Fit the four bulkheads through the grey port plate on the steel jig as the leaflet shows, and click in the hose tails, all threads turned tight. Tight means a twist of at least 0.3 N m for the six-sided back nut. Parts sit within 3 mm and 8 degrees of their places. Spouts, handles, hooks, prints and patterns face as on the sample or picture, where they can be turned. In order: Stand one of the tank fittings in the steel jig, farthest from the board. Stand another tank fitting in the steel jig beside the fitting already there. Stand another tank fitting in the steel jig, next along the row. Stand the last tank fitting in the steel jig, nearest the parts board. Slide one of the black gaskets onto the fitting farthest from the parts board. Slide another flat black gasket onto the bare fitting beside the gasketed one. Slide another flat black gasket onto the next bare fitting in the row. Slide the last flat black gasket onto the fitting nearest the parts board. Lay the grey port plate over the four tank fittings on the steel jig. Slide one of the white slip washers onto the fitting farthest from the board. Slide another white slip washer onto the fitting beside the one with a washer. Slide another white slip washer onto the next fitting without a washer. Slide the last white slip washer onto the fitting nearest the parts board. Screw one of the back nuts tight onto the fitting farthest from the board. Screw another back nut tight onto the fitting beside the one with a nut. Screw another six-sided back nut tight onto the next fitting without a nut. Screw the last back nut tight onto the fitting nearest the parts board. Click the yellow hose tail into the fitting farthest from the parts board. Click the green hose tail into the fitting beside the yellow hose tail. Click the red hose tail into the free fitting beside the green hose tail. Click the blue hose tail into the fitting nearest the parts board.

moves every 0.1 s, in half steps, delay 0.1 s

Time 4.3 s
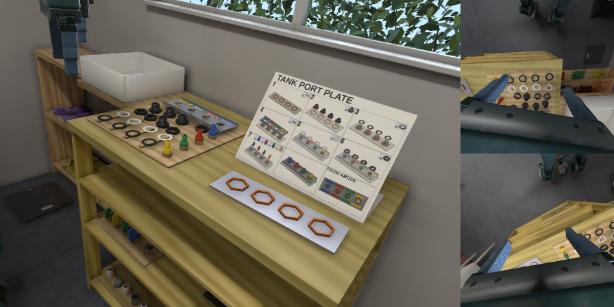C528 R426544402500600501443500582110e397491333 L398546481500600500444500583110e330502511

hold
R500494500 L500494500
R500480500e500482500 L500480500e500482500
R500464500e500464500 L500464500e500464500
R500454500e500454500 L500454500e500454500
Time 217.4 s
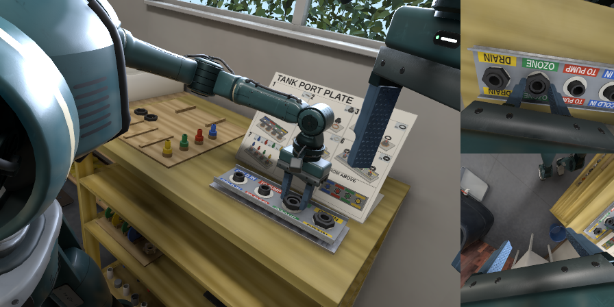C528 R535533300500600501479499598110e482480247 L552611407501600500433500574043e490553450

L500500500502612499500
L500500500502612499500
L500500500500612500500e504486500
L500500500501612502500
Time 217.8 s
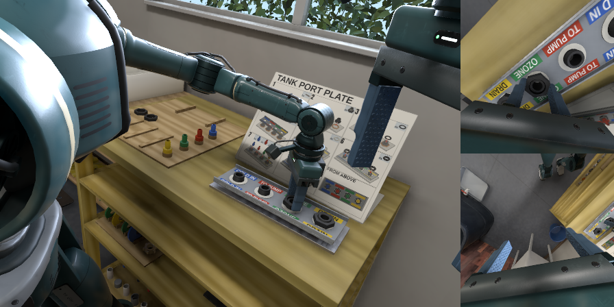C528 R535533300500600501479499598110e482480247 L552611407501600500507500600043e490551451

L500500500502612499500
L500500500502612499500
L500500500502612499500
L500500500500612500500e502486504
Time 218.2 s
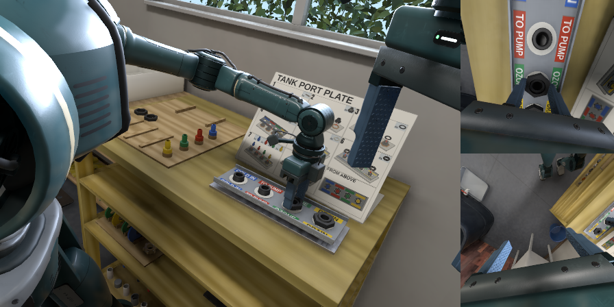C528 R535533300500600501479500598110e482480247 L552611407500600500577500564043e490549451

L501500502500612500500
L501500502502610499500
L500500500502610499500
L501500502502612499500
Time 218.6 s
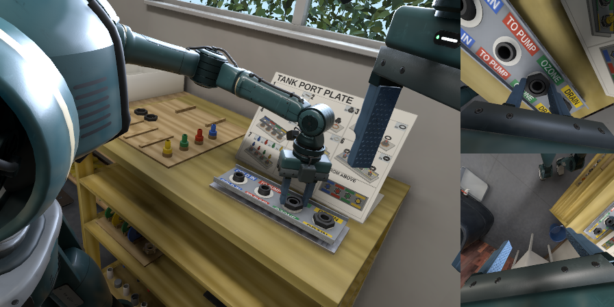C528 R535533300500600501479499598110e482480247 L552611407500600500599500489043e491547451

L503500501500612500500e501486502
L503500501499612498500
L502500499501612497500
L502500499501612497500
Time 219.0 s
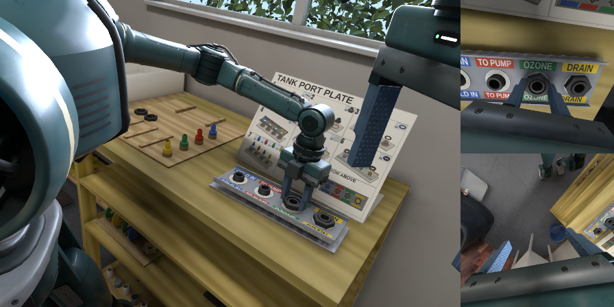C528 R535533300500600501479499598110e482480247 L552611407500600500561500421043e491546451

L502500499499612498500
L502500499499612498500
L502500499499588498500e501490502
L502500499499544498500
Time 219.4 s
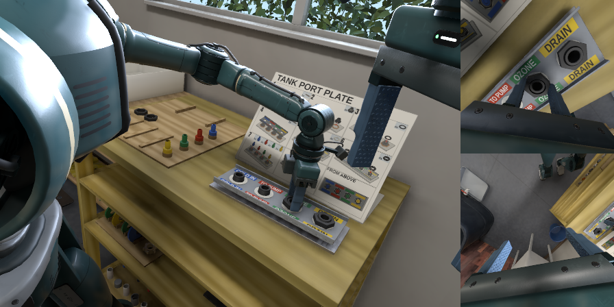C528 R535533300500600501479500598110e482480247 L552611407500600500486500401043e492545451

L502500499499512498500
hold
hold
L502500499500500500512
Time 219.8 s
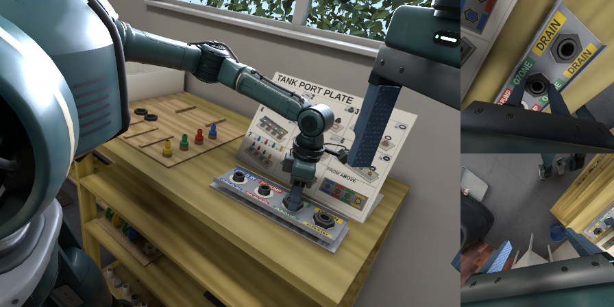C528 R535533300500600501479500598110e482480247 L552611407500600500475500403043e492544451

hold
hold
hold
L500500500499476498500
